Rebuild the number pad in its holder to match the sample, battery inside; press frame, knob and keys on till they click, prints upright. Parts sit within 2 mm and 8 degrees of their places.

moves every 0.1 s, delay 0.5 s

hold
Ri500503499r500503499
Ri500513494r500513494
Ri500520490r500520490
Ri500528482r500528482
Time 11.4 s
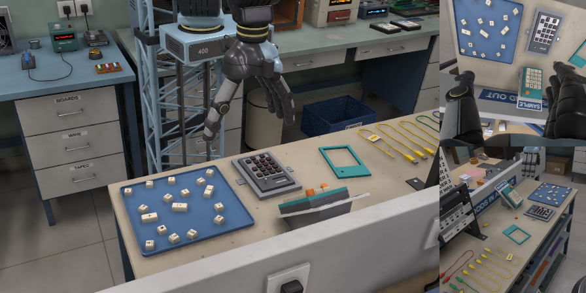C533 R514607442500600500586500551152t500408676i530590678m500590678r470590678e484480538

Ri500522485r500522485
Ri500515489r500515489
Ri500508494r500508494
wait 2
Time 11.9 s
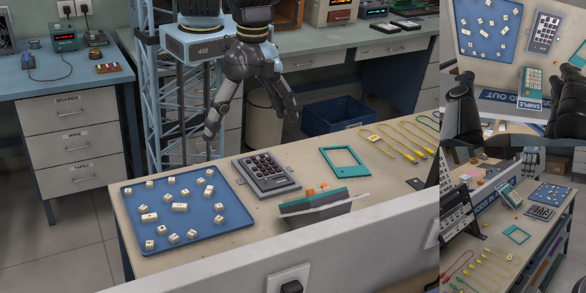C533 R514607442500600500586500551152t500408676i530605672m500590678r470605672e484480538

R503500503500501500500t500504500m500497500
R509501507500503500500t500507500m500493500
R519503514500508500500t500510500m500490500
R529506522500512499500t500511500m500489500
R536507529501514499500t500510499m500490499
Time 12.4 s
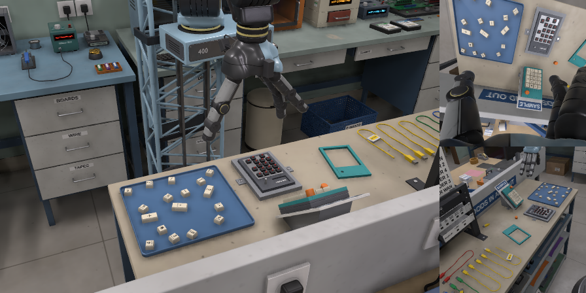C533 R514607442500600500586500551152t500407676i530624658m500590678r470624658e484480538

R539507532501515499500t500508499m500490499
R540508532501516499500t500507499m500490499
R540509531500516499500t500506500m500489500
R539509531500516499500t500507500m500489500
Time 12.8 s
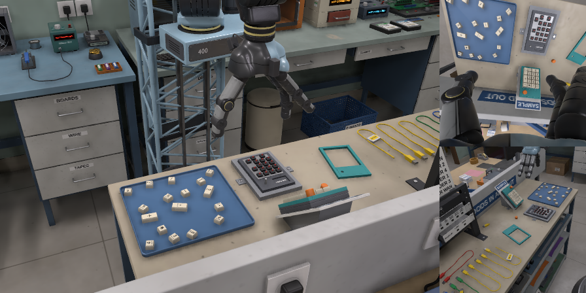C533 R520608445500600500590500544142t500416676i530623658m500581679r470623658e486479539

R540509532500516498500t500507500m500488500
R540510532501516498500t500508500m500488500
R539510531501515499500t500509500m500488500
R539510531500515499500t500509500m500488498
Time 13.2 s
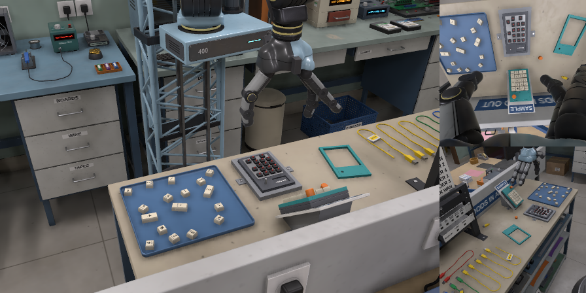C533 R536611458501600501597498523120t500425676i530623658m500568678r470623658e493476544

R540510531500516498500t500509500m500488492
R540511532500516498500t500509500m500488487
R539512530500515499500t500509500m500489485
R539513531500515499500t500509500m500490490
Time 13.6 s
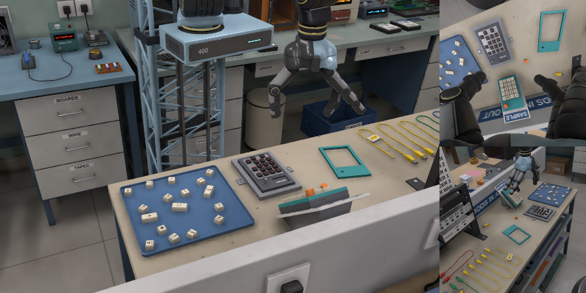C533 R554616472503600500600497497095t500434676i530623658m500553678r470623658e504474549

R539513531500515499500t500510497m500490495
R539514530499515498500t500511491m500490498
R539515530499515498500t500512487m500494499
R538516531500515499500t500511484m500496499
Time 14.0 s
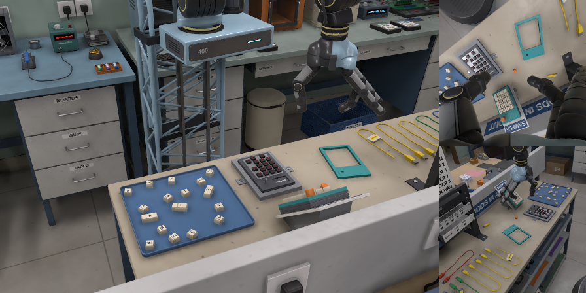C533 R569620483505600499597495477073t500442676i530623658m500538668r470623658e510474552

R538517531500515499500t500510489m500498500
R538519530499515499500t500509494
R537521529499515499500t500507498
R536523528499514499500t500506500
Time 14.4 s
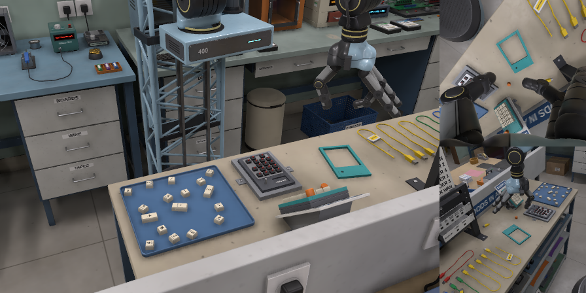C533 R585626496506600497590494457048t500455671i530623658m500527660r470623658e521475556

R535525527499514499500t500505501
R532529525499512499500t500505500i500501499m500497499r500501499
R527533521499510499500t500505499i500498502m500494498r500498502
R518532515499507499500t500499500i500501499m500500499r500501499
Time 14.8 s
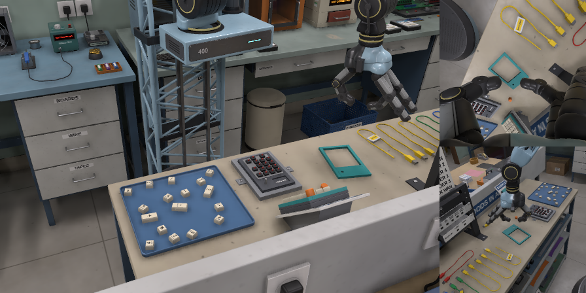C533 R601633508506600495578493438033t500468657i530623658m500524660r470623658e533478560

R509524507t500500501i500502498m500502500r500502498
R503513503500501499500m500504501
Ri500503497m500502501r500503497
hold
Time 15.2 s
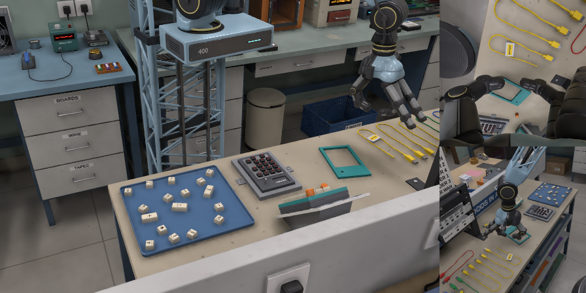C533 R615644519505600493565491424026t500473658i530623658m500523660r470623658e548485565

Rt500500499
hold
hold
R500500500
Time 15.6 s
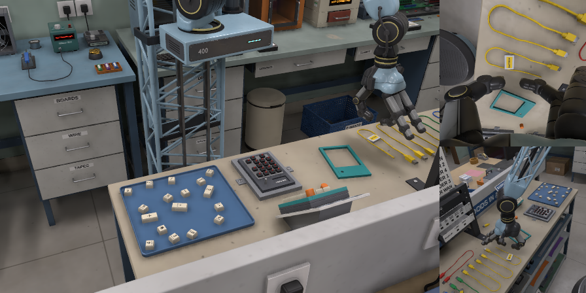C533 R619653522505600493561491421026t500474658i530622659m500523660r470622659e557491566

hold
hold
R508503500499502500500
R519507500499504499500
